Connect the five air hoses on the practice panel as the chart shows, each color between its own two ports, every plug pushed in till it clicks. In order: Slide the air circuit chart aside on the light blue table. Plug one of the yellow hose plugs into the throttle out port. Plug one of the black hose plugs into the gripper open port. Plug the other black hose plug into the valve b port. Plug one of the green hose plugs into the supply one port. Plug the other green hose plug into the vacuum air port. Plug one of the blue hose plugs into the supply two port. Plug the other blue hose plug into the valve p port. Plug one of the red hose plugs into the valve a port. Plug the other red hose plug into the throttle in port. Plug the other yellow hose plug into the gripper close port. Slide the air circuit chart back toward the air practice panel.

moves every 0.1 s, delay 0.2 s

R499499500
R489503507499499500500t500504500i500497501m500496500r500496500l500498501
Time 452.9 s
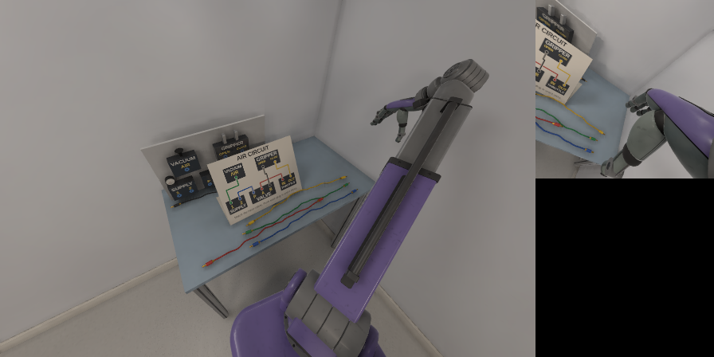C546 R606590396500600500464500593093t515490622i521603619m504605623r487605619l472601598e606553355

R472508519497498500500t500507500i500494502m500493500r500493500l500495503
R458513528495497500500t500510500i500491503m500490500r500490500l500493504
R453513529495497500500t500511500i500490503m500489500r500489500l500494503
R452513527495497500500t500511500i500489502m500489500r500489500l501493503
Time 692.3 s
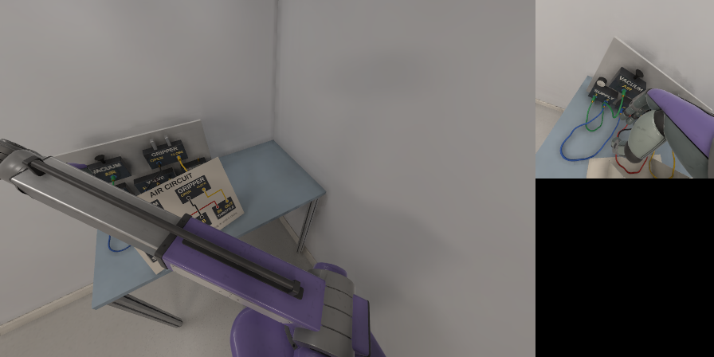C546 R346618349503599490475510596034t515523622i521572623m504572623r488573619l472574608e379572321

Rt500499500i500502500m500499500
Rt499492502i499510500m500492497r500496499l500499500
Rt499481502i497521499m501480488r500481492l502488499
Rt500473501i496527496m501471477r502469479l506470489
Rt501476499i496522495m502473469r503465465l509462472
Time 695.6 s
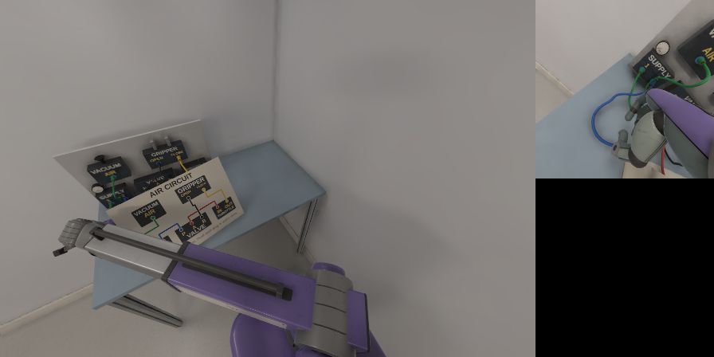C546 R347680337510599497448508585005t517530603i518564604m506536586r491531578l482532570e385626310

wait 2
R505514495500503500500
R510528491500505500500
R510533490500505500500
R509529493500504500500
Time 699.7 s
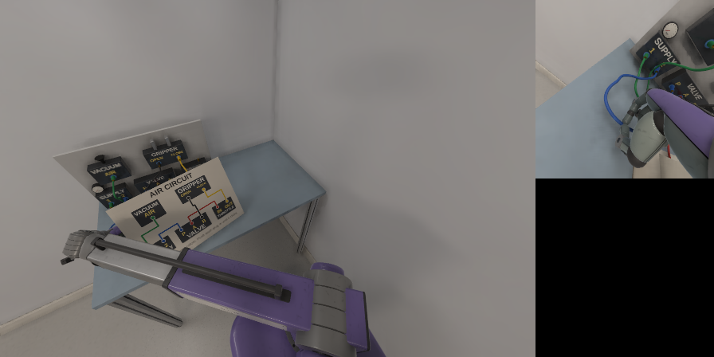C546 R352688335517598499457508590000t518539603i520554603m507531572r492528566l483530557e383634306

R516512496502503495500m500501499
R510513498
R504509500t500503498i500498498m500501504r499501502l500500502
Rt500496500i499506501m500502509r499501505l500500509
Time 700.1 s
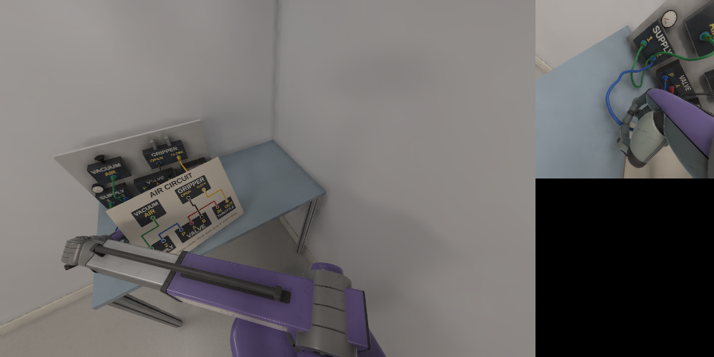C546 R360690333526596503462508592000t518539603i520554603m507532570r492528564l483531557e385636302

R501499500t500491502i498511502m499502513r499502511l500501509
Rt500490501i498512503m499502511r499502507l500501511
Rt500494501i498507502m499502509r500502505
Rm500501504r500501503l500501505
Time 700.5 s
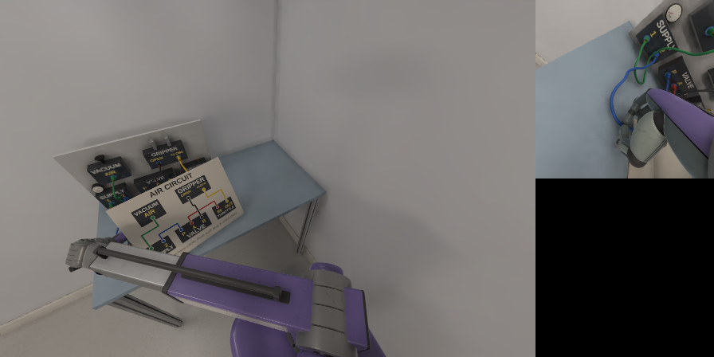C546 R361692333527596503462508592000t518536603i520558604m507534578r492529570l482531562e386638302

Rm500501503r500500502
R500497500m500501501r500500502l500501502
R496487502499501501500
R491476504499502503500
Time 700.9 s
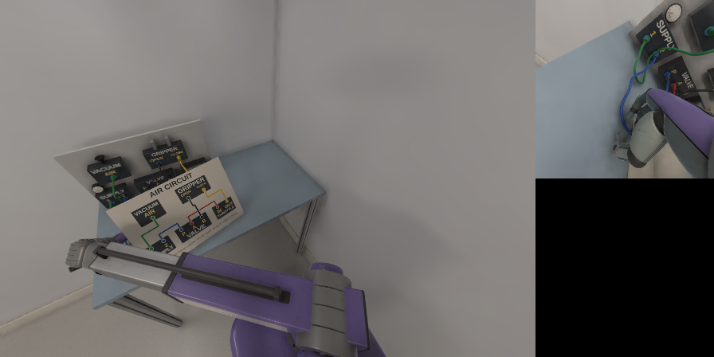C546 R361692333527596503462508592005t518530604i518566606m506535586r492531577l482532569e386638302

R487470505498503506500
R485471505497505509500
R484471506496508511500
R484473507496510511500
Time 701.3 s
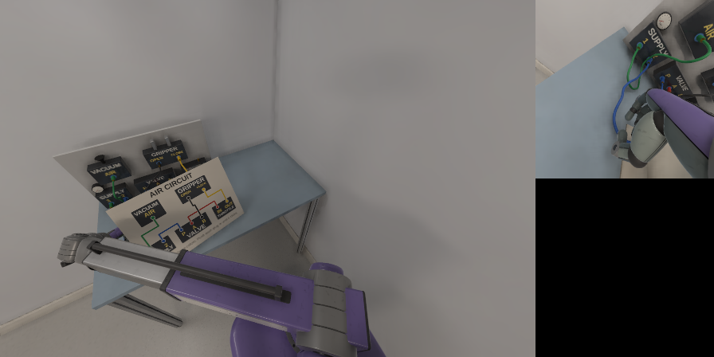C546 R357685334523597501464508593006t518530604i518566606m506536587r492531578l482532570e384631303

R485475507497511511500
R486478506497510510500
R492485504498507507500
hold
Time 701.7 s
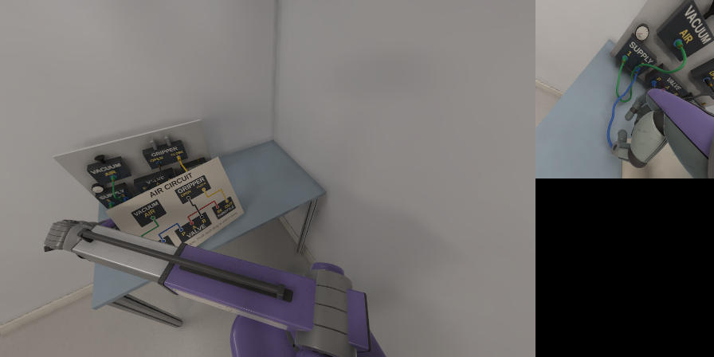C546 R350674337508599494475508596006t518530604i518566606m506536587r492531578l482532570e381622307

hold
hold
hold
hold
R500499500
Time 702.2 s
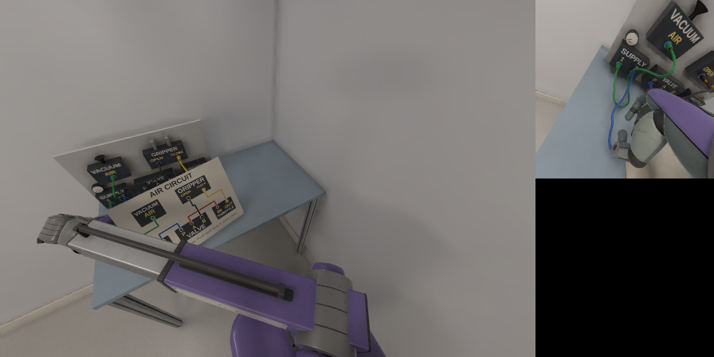C546 R347671338502600492480508598006t518530604i518566606m506536587r492531578l482532570e380619309

hold
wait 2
R501479505501498498500
R500458509501496497500
R500446511501495496500i500500499
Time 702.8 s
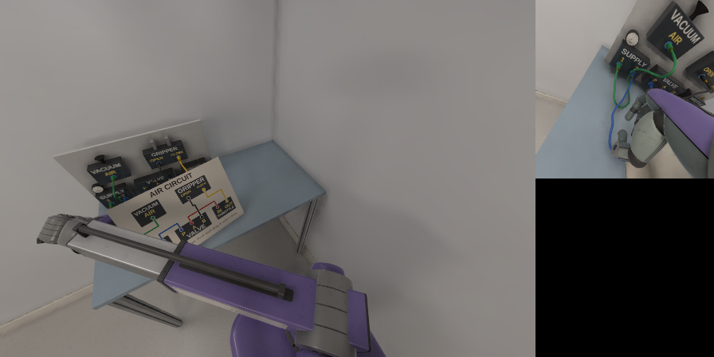C546 R347671338502600492480508598006t518530604i518566606m506536587r492531578l482532570e380619309

R500447511501494495500
R503449515501493495500
R507452521502492495500
R514460529502491496500
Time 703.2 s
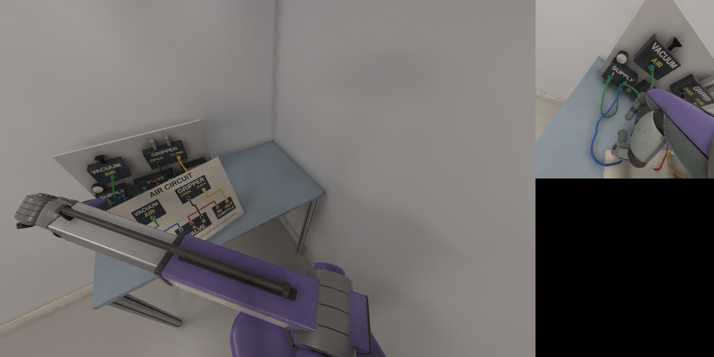C546 R347650342509599494473508596006t518530604i518566605m506536587r492531578l482532570e378603312

R520469536502489496500
R525479540501488496500
R527487542502488497500
R527494542502489498500
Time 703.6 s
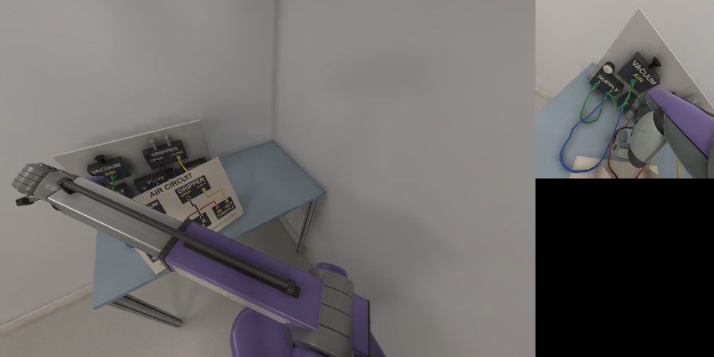C546 R353636355515599498461508592006t518530604i518566605m506536587r492531578l482532570e382589321

R526501540502489498500
R524508536501491497500
R522514534502492498500
R519516529502493499500
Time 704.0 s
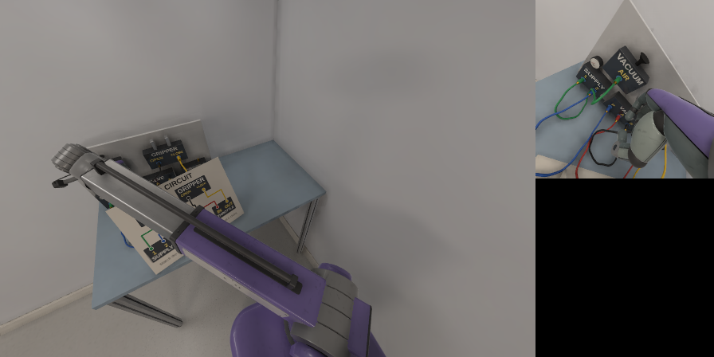C546 R363634371519598502447508584006t518530604i518566605m506536587r492531578l482532570e393587336

R517516525502494499500
R512511517
R506505508
R503500502500500500500
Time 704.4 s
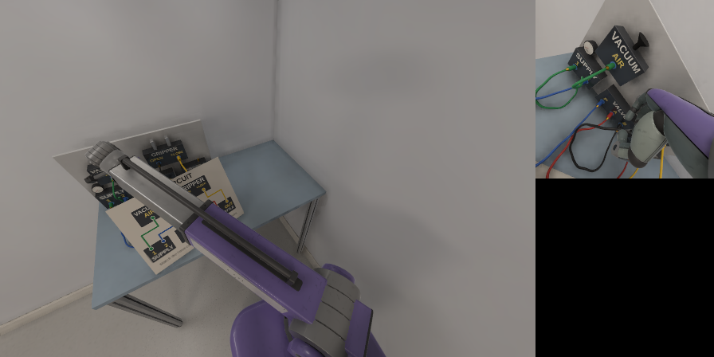C546 R370641383521598506440508579006t518530604i518566605m506536587r492531578l482532570e400593346

hold
hold
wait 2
R501511504500498500500
R502523507500496500500
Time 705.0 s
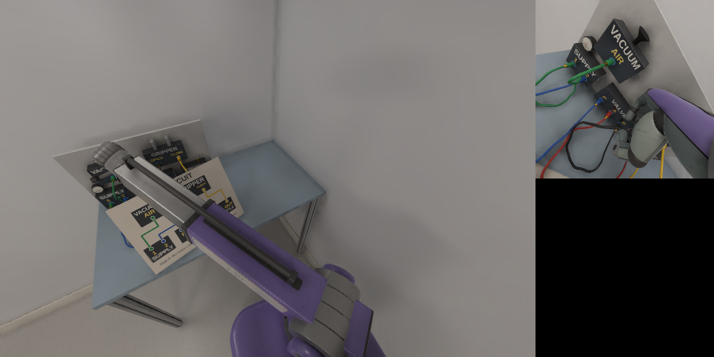C546 R371642384521598506440508579006t518530604i518566605m506536587r492531578l482532570e402594348

R502526508500495500500
R502522506500496500500
R503516504
R503513503500498500500
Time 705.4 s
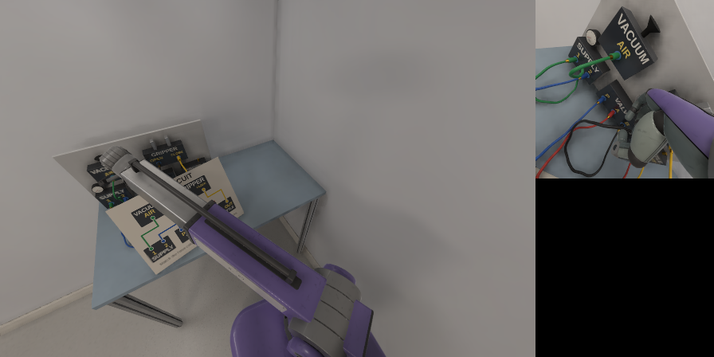C546 R371650387521597507436508576006t518530604i518566605m506536587r492531578l482532570e403602351

R503507501
hold
hold
Rt500502499i500499500
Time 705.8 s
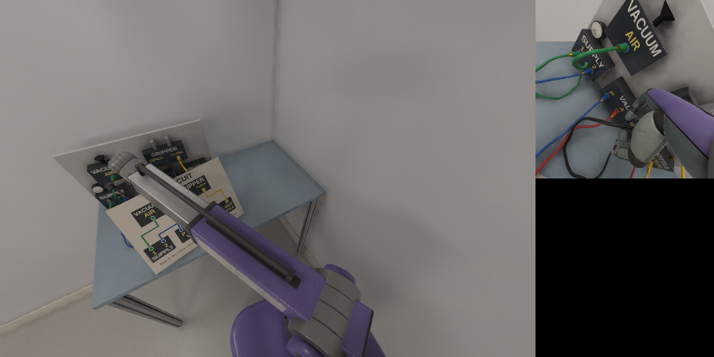C546 R372655388521597507434509575006t518530604i518566605m506536587r492531578l482532570e403605352

Rt500505500i501496500
hold
Ri501495499
Ri500495499
Ri500495499
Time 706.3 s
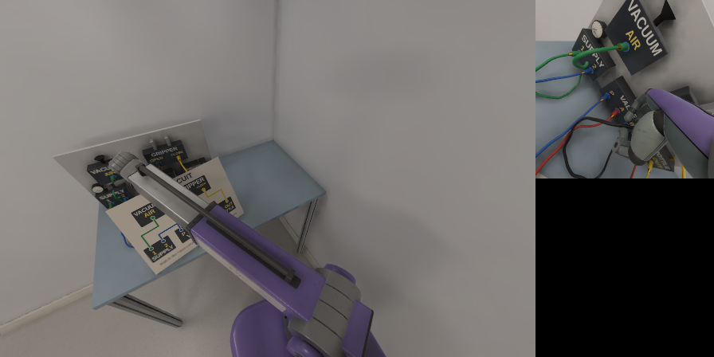C546 R372655388521597507434509575000t518535604i519562605m506536587r492531578l482532570e404605352

Rt500502499i501495499
Rt500503499i501496499
Rt500504500i501495499
hold
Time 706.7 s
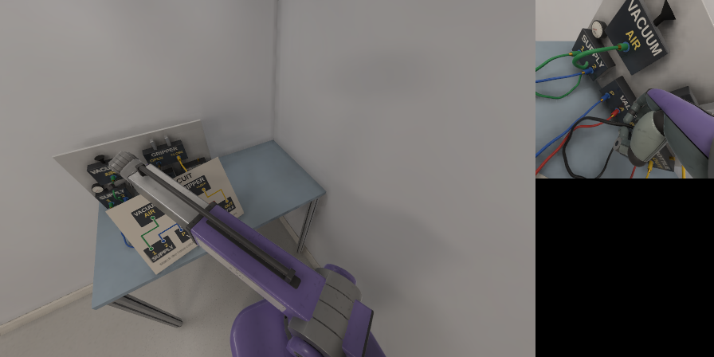C546 R372655388521597507434509575000t518536604i519557604m506536587r492531578l482532570e404605352

Rt499504499i500495498
Rt500502499i500499498
Rt500503497i501496496m500500499r500500499
Rt501506496i502493495m500498496r500499496l501499497
Rt501508495i502490494l502499496
Rm500498496r500499496
Rm500498496r500499496l502500496
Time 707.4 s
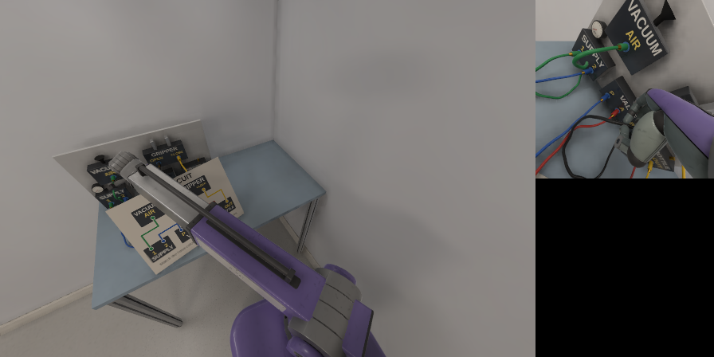C546 R372655388521597507434509575000t518538604i520556603m506536586r492531577l482532570e404605352

Rm500498496r500499496l501499496
Rm501499496r500499496
Rm501499496r500499496l501499496
R501494499500502501500m501499496r500499496l501500496
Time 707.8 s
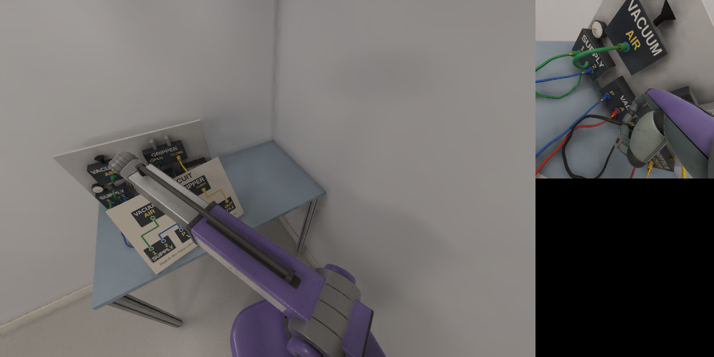C546 R372655388521597507434509575000t518538604i520555604m506533580r492530572l483531563e404605352

R502485498499506503500m500499496r500499496
R503478497497507505500m500499496r500499496l500500498
R504475496495507506500m500500496r500500496l500500498
R506477496494507507500r500500496
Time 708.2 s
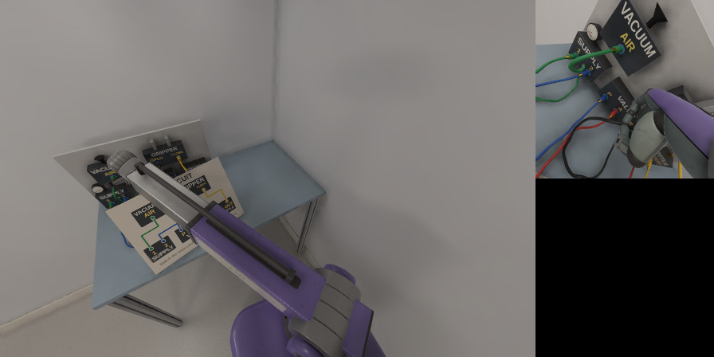C546 R372652387519598505437508578000t518538604i520555604m507532575r492529568l484530559e404603351

R509479495494509509500m500500497l500501499
R511484495494511509500m500501498r500500497
R512489495494513509500
R513494496496515507500
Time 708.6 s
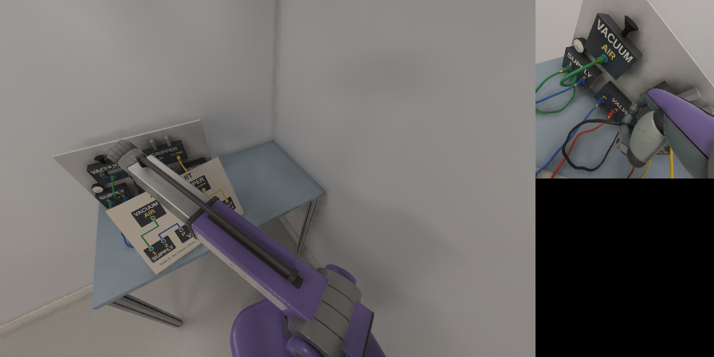C546 R374643385508600496446508584000t518538604i520555604m507532571r492528565l483531557e408596352

R515499496497517506500m500500499
R512502496499514504500
R507501497
R503499498500502500500
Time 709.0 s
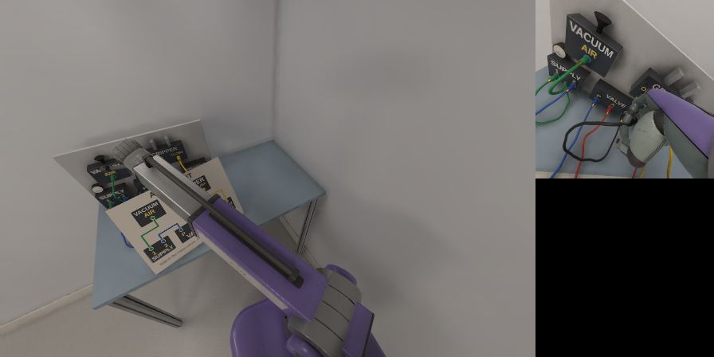C546 R378642384497599490463508593000t518538604i520555604m507533570r492528564l483531556e414594350

hold
hold
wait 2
R503499500500492500500
R504499500499484499500
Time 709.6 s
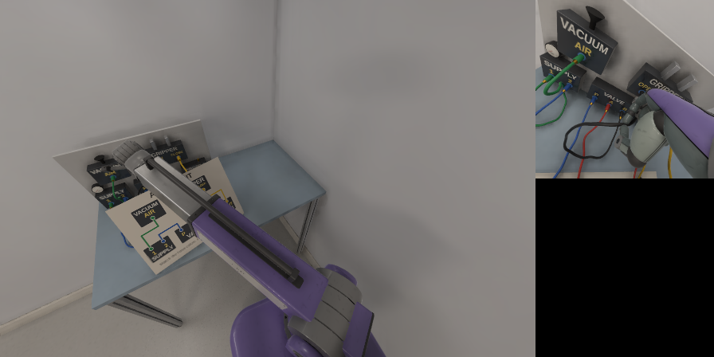C546 R379643383496599490467508594000t518538604i520555604m507533570r492528564l483531556e415595349

R505499500498480499500
R505499500498480499500
R505499500498480499500
R505499500498481499500
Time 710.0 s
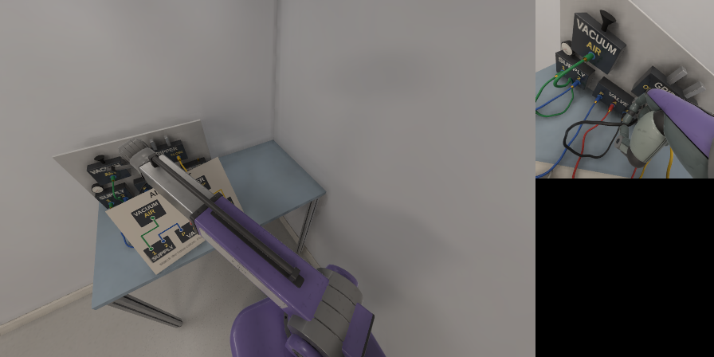C546 R380643383499599488452510587000t518538604i520555604m507533570r492528564l483531556e417595352

R504499500498481499500
R505500500498481499500
R505501500497481498500
R505503500497480497500
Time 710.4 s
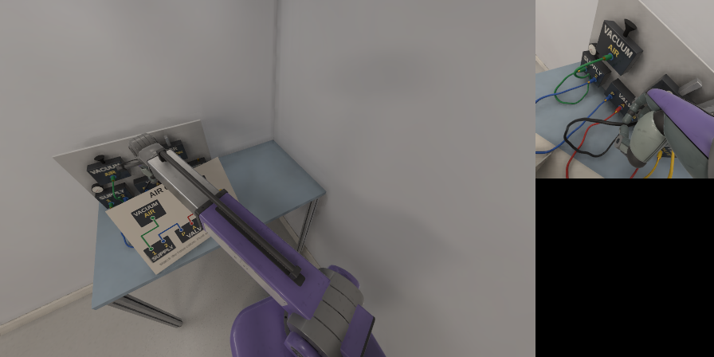C546 R381643384505599486430514570000t518538604i520555604m507533570r492528564l483531556e421594358

R505504501498481496500
R506504501498481496500
R505503501498482496500
R505503501498483497500
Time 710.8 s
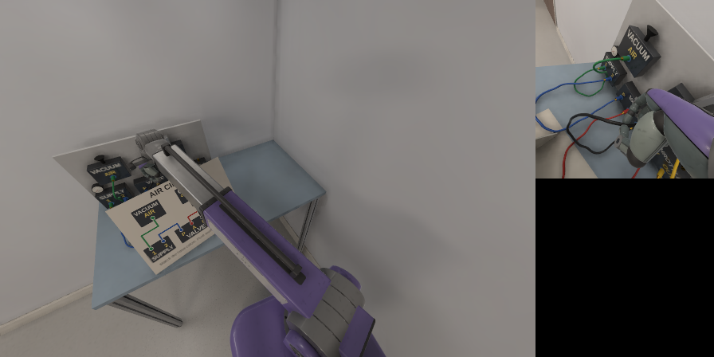C546 R383645384513598485414519548000t518538604i520555604m507533570r492528564l483531556e421595365

R504502501499489498500
R503500500499495499500
hold
hold
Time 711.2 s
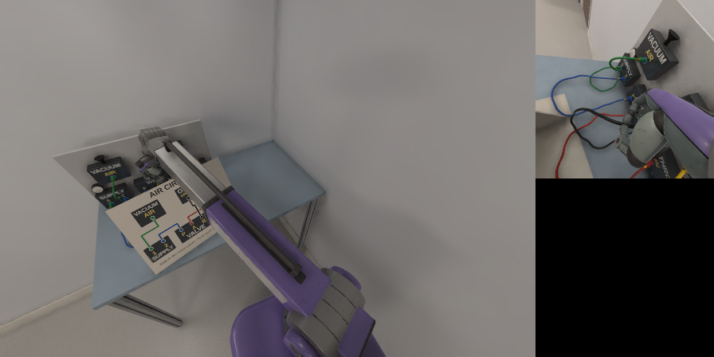C546 R385646384521597487407524527000t518538604i520555604m507533570r492528564l483531556e420595370

R501499500500500500500
hold
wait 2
R506503502500495498500
R509507505499489497500
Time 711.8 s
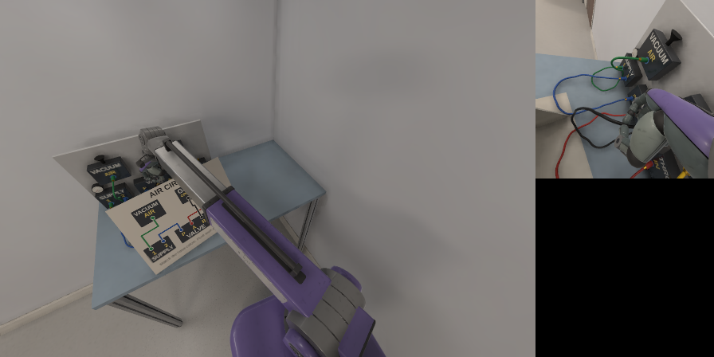C546 R385647384522597487407524526000t518538604i520555604m507533570r492528564l483531556e420595370

R511510507499486496500
R510509506499487495500
R507506504t499504497i500496496m500500504r499501502l501500503
R503501502500497499500t499496501i498506500m499501511r499501506l501499507
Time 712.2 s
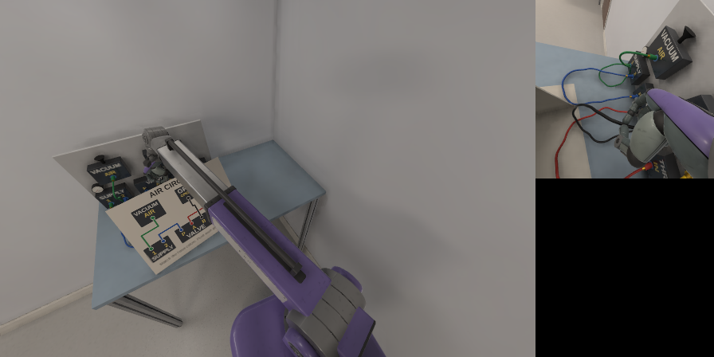C546 R388650386528596489405529512000t519538604i520555604m507533570r492528564l483531556e420597374

R502499501500499500500t499490500i498513501m499502510r499502512l499501509
R501498500t499490500i498513502m499504513l499501511
Rt500492501m500503508r500502507
Rt500497500m500501505r500502505l500501506
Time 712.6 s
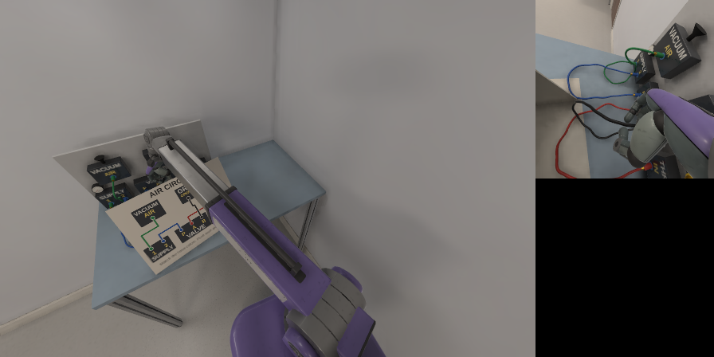C546 R390651387530595491405531507001t518532604i518563604m506534579r491530573l483531563e419598376

Rm500501502l500501502
R501497500r500501502l500501502
R500491500500502500500
R499483500500505500500
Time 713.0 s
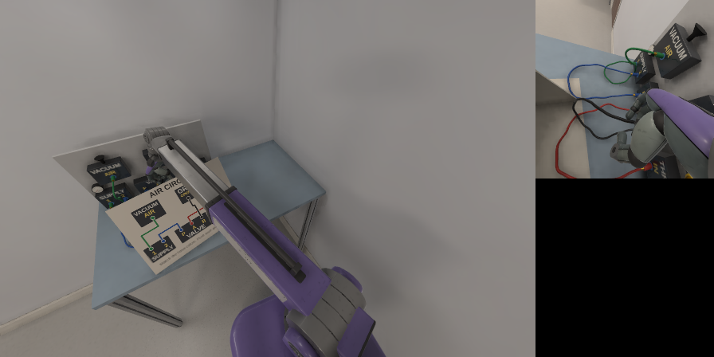C546 R389651387530595490405531507010t518527604i517569605m506536586r491532579l482532570e419598376

R498473499502508500500r500500499
R497467499504511500500i500499500r500499498
R498469498505513499500
R500478496504513499500
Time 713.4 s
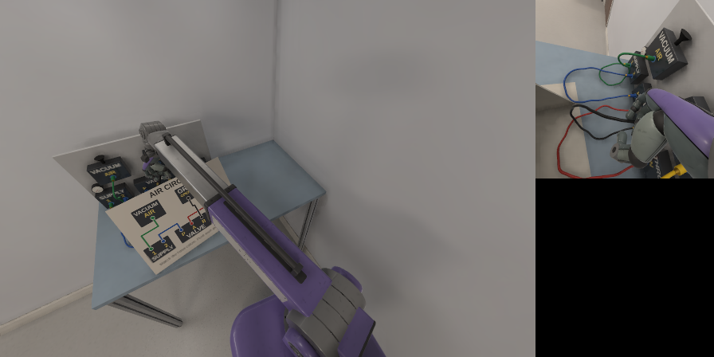C546 R388643387530595490406531515010t518527604i517569605m506536586r491532580l482533571e419593375

R501488497502508499500
R501495499501503500500
R501498500
hold
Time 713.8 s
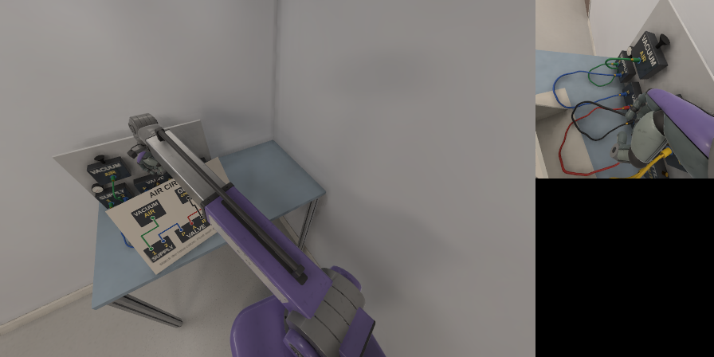C546 R388636386529595489410531530010t518527604i517568605m506536586r491532579l482533571e418585370

hold
hold
R502480496501508501500t500498500i500502500
R503461492501516503500t499495501i499505500
R505452488502520504500t499492502i499508500
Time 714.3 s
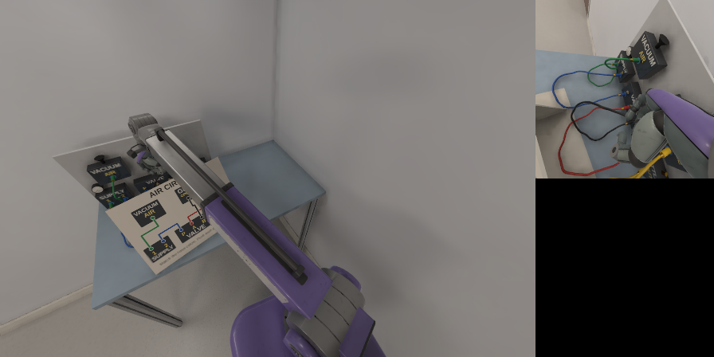C546 R388635386529595490410531531010t518527604i517568605m506536586r491532579l482533571e418585370

R506456487502520503500t498490503i498510501
R507465484501520503500t498489506i498511506
R508474482501520503500t499488510i499511511
R510481479501520503500t499489513i499511514
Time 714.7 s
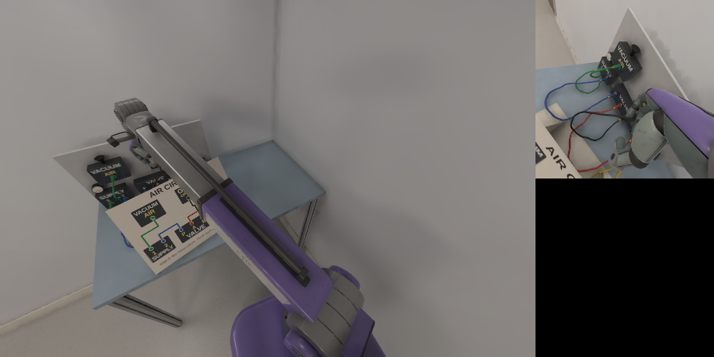C546 R389618382521597485420526555024t516518606i516577606m506537586r491532579l482533571e421572363

R511486477502520503500t500489511i500511510
R512492475502520503500t501490506i501510504
R513495474502520503500t501490502i501509499
R513497474502520502500t500488501i500509497
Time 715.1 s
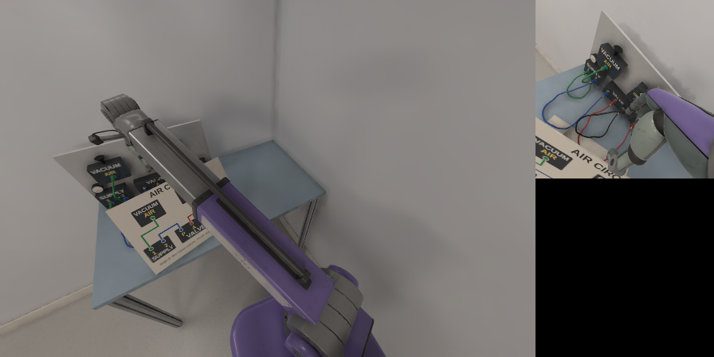C546 R392611373512598482438521576045t515504620i515592621m506537586r491532579l482533571e424566351

R513498473502519502500t500490501i500507498
R513499473502519502500
R514499473502520502500t499497500
R513501474502520502500
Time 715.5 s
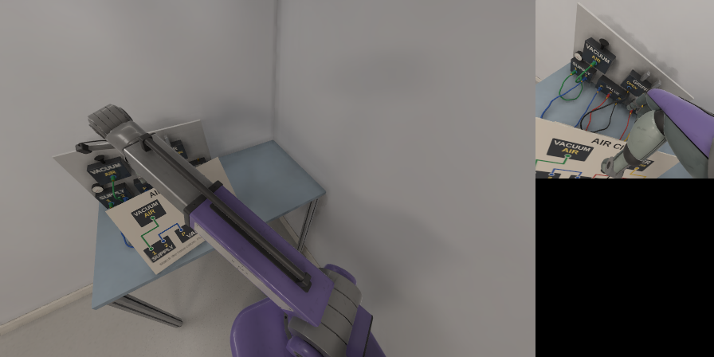C546 R396611363503599483461517590063t516491622i515602619m506537586r491532579l482533571e428566336

R513503475502520502500
R513508476502520502500
R514511478503520502500
R514517480503520502500
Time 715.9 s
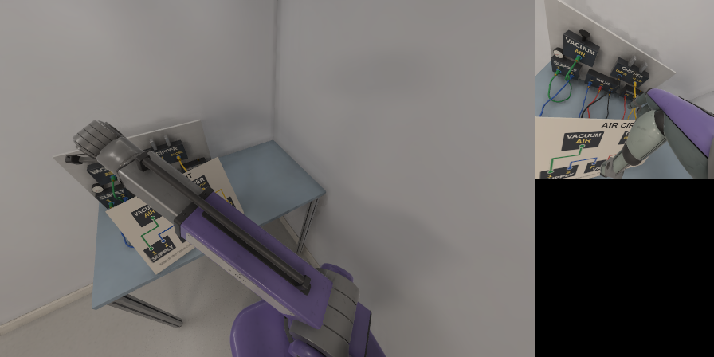C546 R401612353495599487487513598065t515490622i516603619m506537586r491532579l482533571e431568323

R514522482503520502500
R514529485503520502500
R515534487503520503500
R515538488503519503500
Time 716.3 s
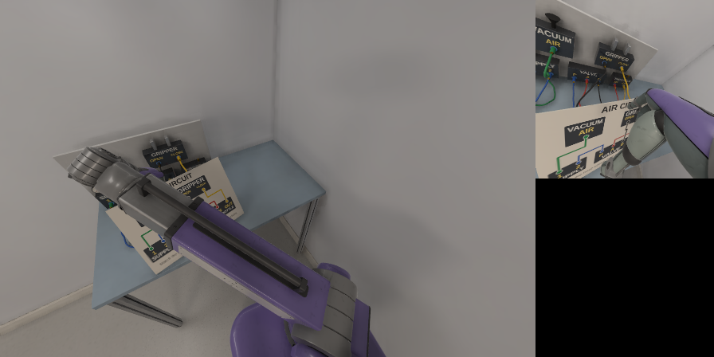C546 R406619345489599493515508599065t515490622i516603619m506537586r491532579l482533571e432576312

R515540489503519502500
R514541490504520502500
R514542490504520502500
R515545490504519501500
